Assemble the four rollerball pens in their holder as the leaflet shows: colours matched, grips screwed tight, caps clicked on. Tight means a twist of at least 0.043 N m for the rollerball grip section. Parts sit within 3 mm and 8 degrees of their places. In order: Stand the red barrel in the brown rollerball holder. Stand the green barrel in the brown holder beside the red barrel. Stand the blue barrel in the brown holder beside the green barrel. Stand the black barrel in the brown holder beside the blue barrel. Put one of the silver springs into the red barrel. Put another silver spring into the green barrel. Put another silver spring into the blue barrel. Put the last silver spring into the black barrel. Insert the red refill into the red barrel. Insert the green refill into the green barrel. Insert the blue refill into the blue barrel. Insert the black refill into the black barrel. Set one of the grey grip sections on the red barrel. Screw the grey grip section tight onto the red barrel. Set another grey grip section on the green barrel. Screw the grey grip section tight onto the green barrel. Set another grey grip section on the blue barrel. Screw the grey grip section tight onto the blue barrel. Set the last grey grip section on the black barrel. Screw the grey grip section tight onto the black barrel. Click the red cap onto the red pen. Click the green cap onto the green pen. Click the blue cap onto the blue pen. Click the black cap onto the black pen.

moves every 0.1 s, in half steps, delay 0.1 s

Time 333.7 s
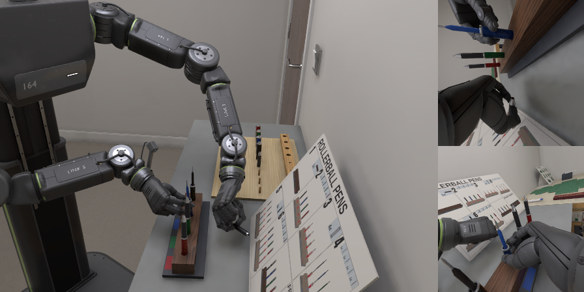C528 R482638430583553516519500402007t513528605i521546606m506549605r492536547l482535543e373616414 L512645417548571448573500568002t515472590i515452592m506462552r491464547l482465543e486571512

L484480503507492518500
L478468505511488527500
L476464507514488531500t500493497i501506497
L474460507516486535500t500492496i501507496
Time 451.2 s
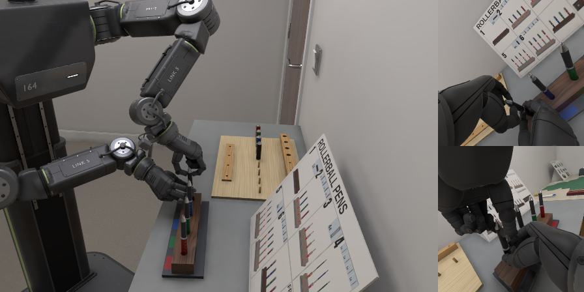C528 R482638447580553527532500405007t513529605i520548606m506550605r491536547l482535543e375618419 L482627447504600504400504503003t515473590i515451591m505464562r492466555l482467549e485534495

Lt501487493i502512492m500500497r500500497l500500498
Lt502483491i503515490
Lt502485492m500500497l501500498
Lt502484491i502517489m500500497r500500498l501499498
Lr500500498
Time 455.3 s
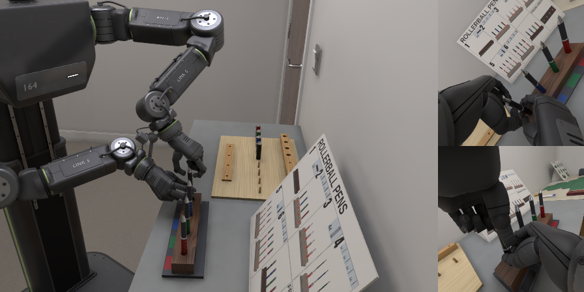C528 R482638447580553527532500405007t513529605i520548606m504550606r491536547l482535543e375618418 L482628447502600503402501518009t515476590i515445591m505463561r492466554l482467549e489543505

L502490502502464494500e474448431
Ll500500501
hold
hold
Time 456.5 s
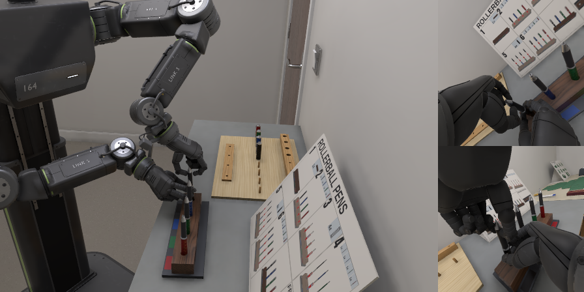C528 R482638447580553527532500405007t513529605i520548606m504550606r491536547l482535543e375618418 L482627447504600504400504503003t515473590i515450592m505464562r492466555l482467550e485535496

Lt500503500i501505500
Lt500501500i500501500
Lt500493496i501506496m500499499r500500499l500500499
Lt501485493i502512492m500500497r500500497l500500498
Lt502482490i503515489
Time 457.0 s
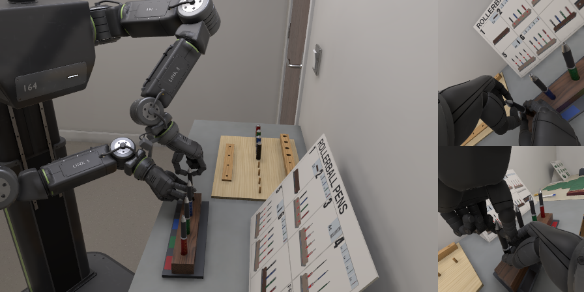C528 R482638447580553527532500405007t513529605i520548606m504550606r491536547l482535543e375618418 L482627447504600504400504503002t514472590i515452591m505464562r492466555l482467550e485535496

Rt499517493 L496498500m500500497l501500498
Lt502483491i502517489m500500497r500500498l501500498
Li503517489r500500498
Lm500500497r500500498l500500498
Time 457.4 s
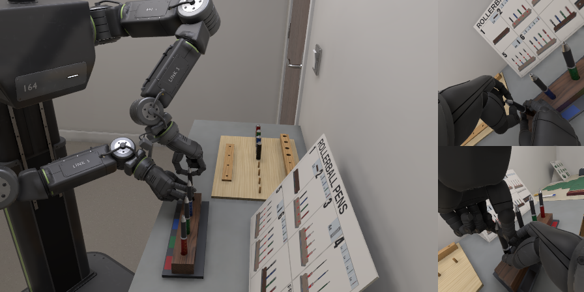C528 R482638447580553527532500405007t512529605i520548606m504550606r491536547l482535543e375618418 L482627447504600504400504503001t515471590i516452591m505464558r492466552l483467547e485535496

Li503517488r500500498l500500498
L496500500500504502500
L498500500500520502500t503483490m500500498r500500498l500500498
L498500500500538502500
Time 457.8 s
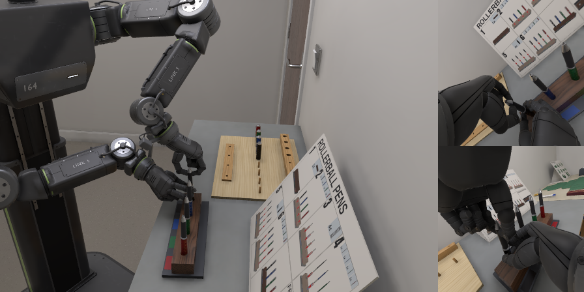C528 R482638447580553527532500405007t512529605i520548605m504550606r491536547l482535543e375618418 L482627447503600504400503504001t514471590i516452592m505464555r492467550l482467545e485534497

L498500500502550502500e505482524
L498500498502556504500m500499499r500499499l500499499e510490538
L498500498502558504500e517510557
L498500498502558504500e520526569
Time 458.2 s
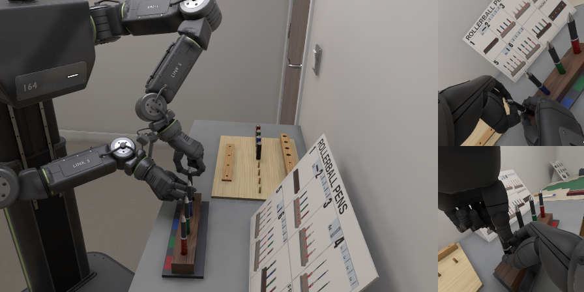C528 R482638447580553527532500405007t512529605i520548605m504550606r491536547l482535543e375618419 L483627447503600504406501533001t516471590i515452592m505463554r492466548l482466544e487533503

L496500498502558502500e520536577
L496500496502556502500m500499499r500499499l500499499e516534573
R496498498 L496498498500498500500e500498498
hold
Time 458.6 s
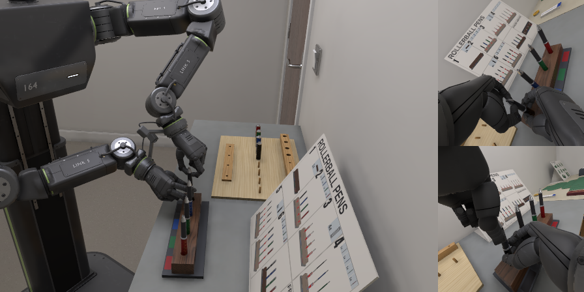C528 R482638447580553527532500405007t512529604i520548605m504550606r491536547l482535543e375618418 L483627447503600504422500562001t517471590i515452592m505462553r492465548l482465543e490537514

hold
Lt500484490r499499500
hold
Lt500485491i504516489
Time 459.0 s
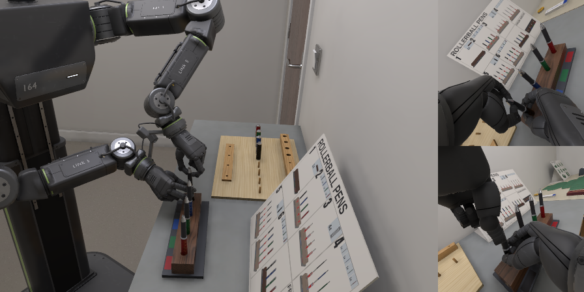C528 R482638447580553527532500405007t512529604i520548605m504549606r491536547l482535543e375618418 L483627447503600504415500552001t516471590i515452592m505462552r492465547l482465542e489535510

Lt500493497i502508496
L496496498t500501500i500500501r501501500e502508506
Li500499500e505514514
L496494498t500499500i500500499
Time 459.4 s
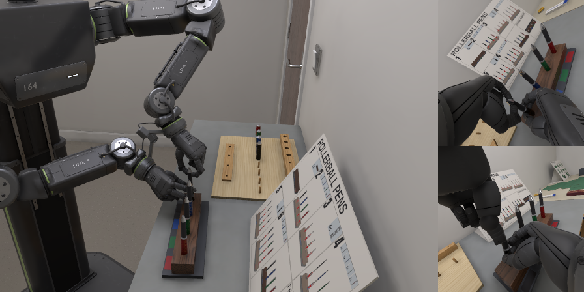C528 R482638447580553527532500405007t512529605i520548605m504549606r491536547l482535543e375618418 L483627447503600504415500552003t516472591i515451593m505462552r492465547l482465542e489536511

L494498498500480496500t500500499i500500499
L492500496500452494500t500502499i500498499
L490502497498428492500t499506500i498493499m500501503r500500502l500501502e484508425
L492500496498418492500t499506501i499493499m500501505r500501503l501502505e475488409
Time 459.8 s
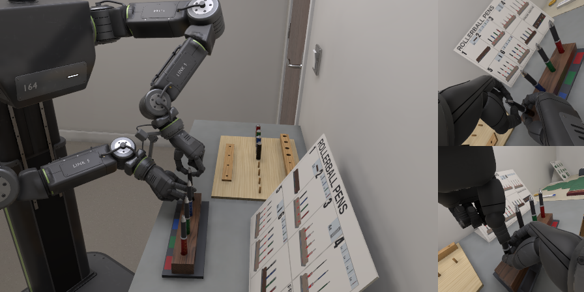C528 R482638447580553527532500405007t512529605i520548605m504549606r491536547l482535543e375618418 L482627447504600504405502532006t516474590i515449592m505462553r492465548l482465543e489539506

L494498498498436494500t499502500m500500506r500501506l500501503e474476421
L496496498500462496500i500499500m500500505l501502503e479476447
L498496500t499498499i500501500m500500505l500501503
Lm500501504r499500503
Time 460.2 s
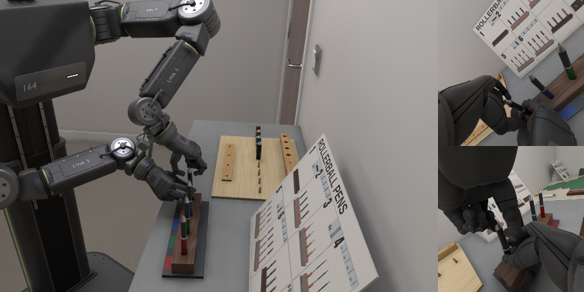C528 R482638447580553527532500405007t512529605i520548605m504549606r491536547l482535543e375618419 L482627447505600505400505503010t515476590i514444591m505463560r492466553l482468547e485535495

Ll500500502
hold
Ll500500501
hold
Lt500499500i500501500
L496500500t500501500i500500501e496492492
Lt500496500i500504500e496490492
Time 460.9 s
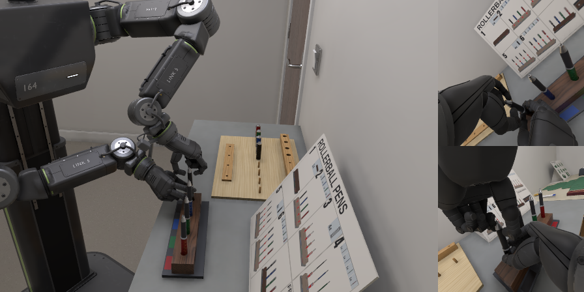C528 R482638447580553527532500405007t512529605i520548605m504549606r491536547l482535543e375618419 L482627447505600505400505503009t515475590i515445591m505463562r491466555l482468550e485535494

Li501505500
Li501505500
Lt500498500i501505500
Li499500500
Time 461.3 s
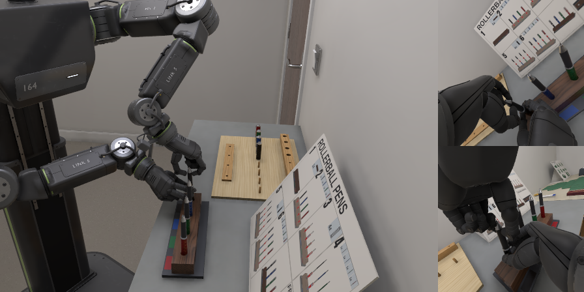C528 R482638447580553527532500405007t512529605i520548605m504549606r491536547l482535543e375618419 L482627447505600505400505503003t515472590i515450592m505463562r491466555l482468550e484534494

Lt500502500i500501499
Lt500496497i501508496m500500499r500500499l501499499
Lt502489493i503514491m500500497r500500497l501499498
Lt502484491i504517489
Lt502486492m500500497l501500498
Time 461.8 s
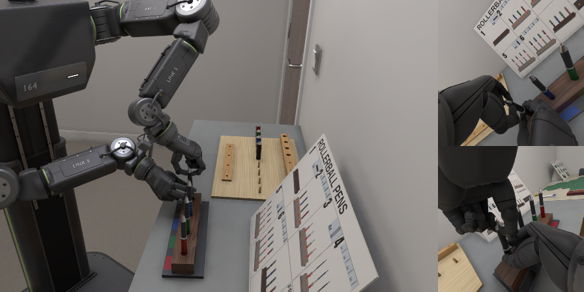C528 R482638447580553527532500405007t512529605i520548605m504549606r491536547l482535543e375618418 L482627447505600505400505503001t515471589i515451591m505463560r491466553l482467548e484534494

L496498500t502485492i504517489m500500497r500500498l500500498
Lr500500498
Lm500500497r500500498l500500498
Lr500500498
hold
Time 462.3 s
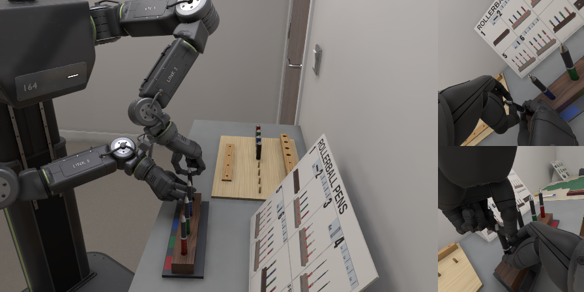C528 R482638447580553527532500405007t512529605i520548605m504549606r491536547l482535543e375618418 L482627447505600505400505503001t515471589i515451592m506463556r492467550l482467545e484534494

Lm500500498r500499498l500499498
L496500500500514500500
L496500500500532502500
L496500500502548502500m500499499r500499498l500499499e505482522
L496500498502556504500
